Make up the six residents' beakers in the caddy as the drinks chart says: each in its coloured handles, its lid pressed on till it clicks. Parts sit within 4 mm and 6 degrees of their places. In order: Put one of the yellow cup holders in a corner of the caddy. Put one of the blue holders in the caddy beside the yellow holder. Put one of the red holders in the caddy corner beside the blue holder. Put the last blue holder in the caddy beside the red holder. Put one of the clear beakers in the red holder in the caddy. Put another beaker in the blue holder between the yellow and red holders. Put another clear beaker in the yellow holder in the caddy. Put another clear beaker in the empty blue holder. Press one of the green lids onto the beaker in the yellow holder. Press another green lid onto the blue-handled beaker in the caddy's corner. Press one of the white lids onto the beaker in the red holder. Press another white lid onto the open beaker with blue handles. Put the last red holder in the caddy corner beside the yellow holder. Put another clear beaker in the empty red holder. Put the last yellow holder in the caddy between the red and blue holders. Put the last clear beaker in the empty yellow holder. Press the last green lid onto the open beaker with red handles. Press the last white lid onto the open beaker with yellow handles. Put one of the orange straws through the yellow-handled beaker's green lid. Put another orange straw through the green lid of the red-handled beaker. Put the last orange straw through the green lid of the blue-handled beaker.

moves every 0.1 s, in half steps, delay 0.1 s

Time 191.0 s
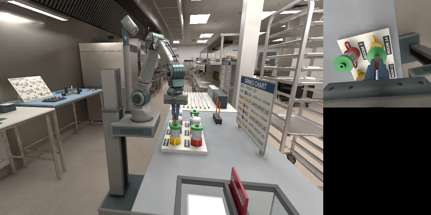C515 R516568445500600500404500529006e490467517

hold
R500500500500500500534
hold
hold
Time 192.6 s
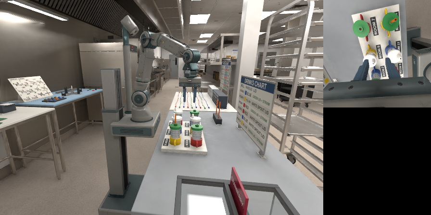C515 R540549468500600500403500524040e481464527

R574500573500496500500
R574500573502494501500
R574500573503494499500
R574502573501494498500
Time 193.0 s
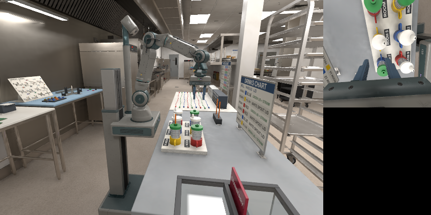C515 R554549482499600500402499521040e485464529

R574504573e541510523
R574508573500496500500
R572512572500494500500
R571514570
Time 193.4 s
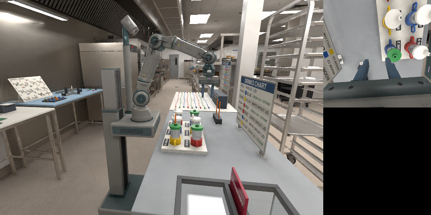C515 R572550500500600500401500517040e496467534

R573514570501496498500
R574516573501494498500
R573516570500494500500
R571516570
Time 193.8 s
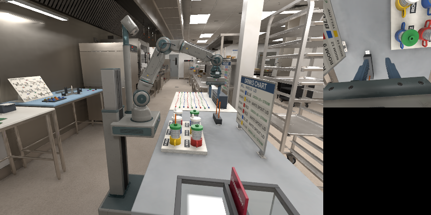C515 R588554516500600500401500514040e507473540

R570520567501498498500
R556524556
R540528537500498500500
R522524521
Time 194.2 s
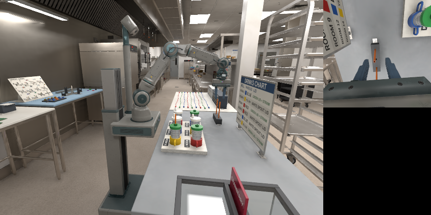C515 R601559528500600500401500512040e517479544

hold
hold
hold
hold
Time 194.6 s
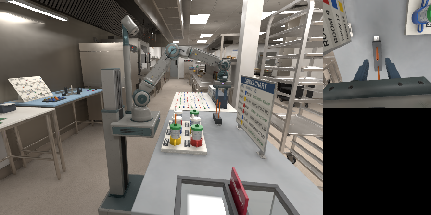C515 R601560529500600500401500512040e518480545

R499514502500500500486
R497526501
R497536501
R497540501
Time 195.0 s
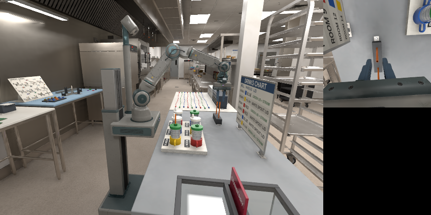C515 R601565529500600500401500512026e519481545

R500534500
R500524500
R500514500501500498500
R500508500
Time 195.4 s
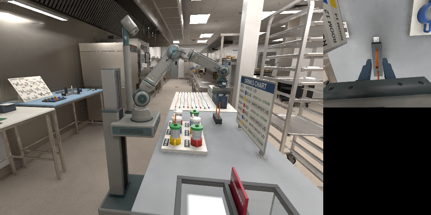C515 R601571530500600500401500512026e521482545

R501504498
hold
hold
hold
R500500500500500500481
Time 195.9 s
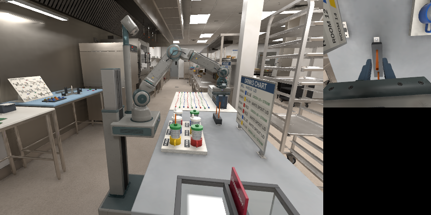C515 R601571529500600500401500512026e521482545

hold
hold
R500500500500500500497
hold
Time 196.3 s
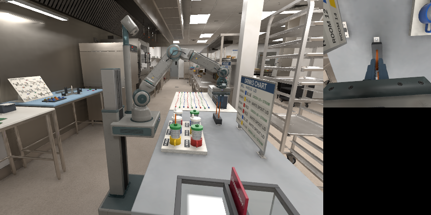C515 R601571529500600500401500512006e521482545

hold
R498488499500500500507
R498466499
R499440497
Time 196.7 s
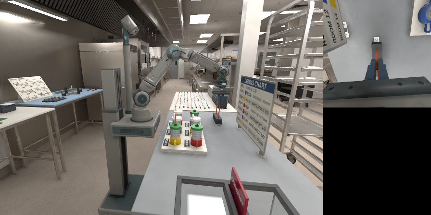C515 R601570529500600500401500512006e520482545

R498416495
R483416475
R464434447
R450454425
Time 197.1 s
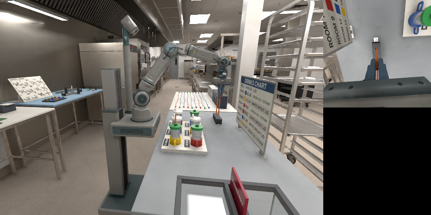C515 R597552524501600500401501512006e513476542

R445466415
R444470412
R442472413
R442474413
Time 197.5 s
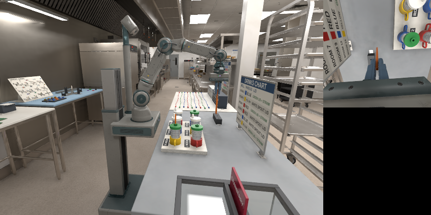C515 R587546507501600500401501512006e506472537

R442474413
R442474413
R442472413
R443472414
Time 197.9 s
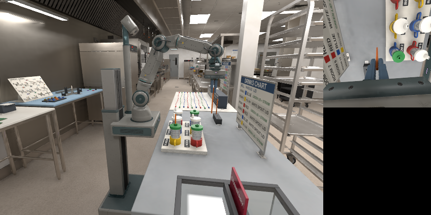C515 R572539486501600500401501512006e497468530

R443474414
R442474412
R442472412
R444472412
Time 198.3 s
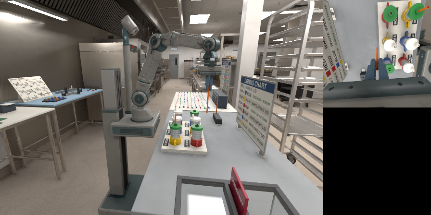C515 R560533466501600500401501512006e494467524

R443474414
R443476414
R443478416
R453492430
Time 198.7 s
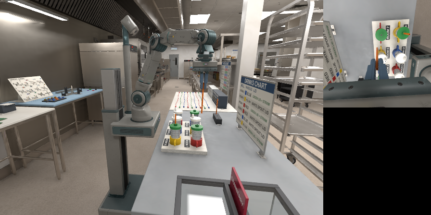C515 R549528450500600500401500512006e495468520

R468512453
R483520475
R493512489
R499504497
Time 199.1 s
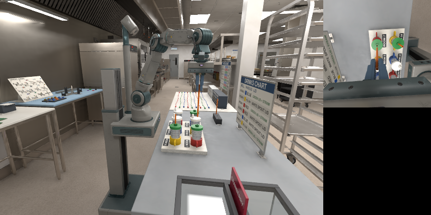C515 R543530441500600500401500512006e496470515

hold
hold
hold
R501514503
R501528504
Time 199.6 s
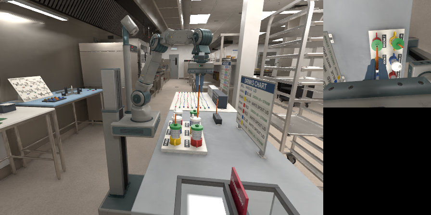C515 R543530441500600500401500512006e496470515

R501538503
R500540500
R500530500
R500518500
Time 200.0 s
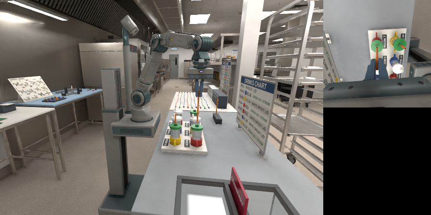C515 R543539441500600500401500512006e497470515

R500510500
R500508500
hold
hold
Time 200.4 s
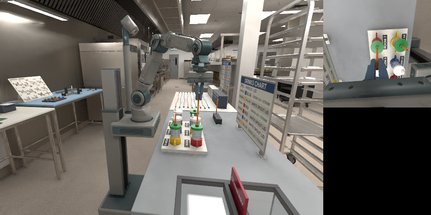C515 R543541441500600500401500512006e497470515

hold
R500514500
R500530500
R500548500
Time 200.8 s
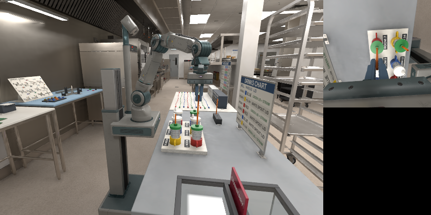C515 R543543441500600500401500512006e497470515

R500564500
R500574500e525512494
R501574498
R501562498
